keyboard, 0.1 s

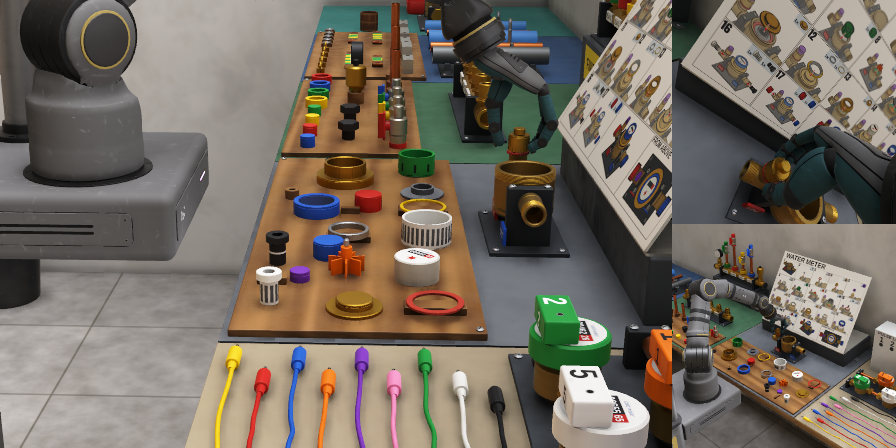R 220 345 1319, -4 100 1, 95 4 -32, 30, tips 13 18 104, 20 60 105, 5 60 105. Base. Camera 1264, 0 32 95, 100 0 0

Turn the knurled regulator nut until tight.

> d1 q9
